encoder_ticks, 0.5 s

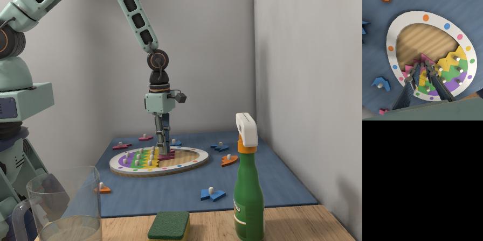R joints -4 46 1 112 -1 22 28, 476 39 43, 0 0 -100, -38 -93 0, 18. Torso joints 386. Base. Camera 542 -1088 373, -1 98 -21, 100 -1 -6
1998,2576,2054,3317,2040,2298,2361,18,386,0,0,2048

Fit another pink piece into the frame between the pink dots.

1997,2550,2055,3327,2040,2314,2360,25,386,0,0,2048
